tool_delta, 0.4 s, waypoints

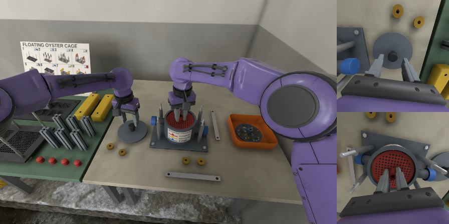R 51 443 452, 0 100 0, -96 0 -27, 19. L -168 480 463, 0 100 0, -96 0 26, 50. Base. Camera 556, 0 68 74, 100 0 0

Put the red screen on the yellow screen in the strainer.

R501500507500500500481 L500500511 B500500500
